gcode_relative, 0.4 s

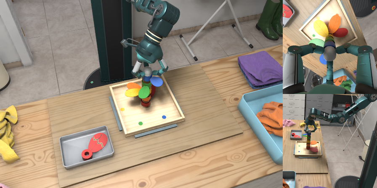R 613 70 230, -1 0 -100, -51 86 1, 33, tips 0 -25 136, 22 13 136, -21 12 136. Camera 1278 -95 966, -61 13 -78, 18 98 3

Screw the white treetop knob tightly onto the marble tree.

G91 G1 X0.1 Y-0.4 Z0.5 A-0.1 B-0.1 C48.7 S32.1
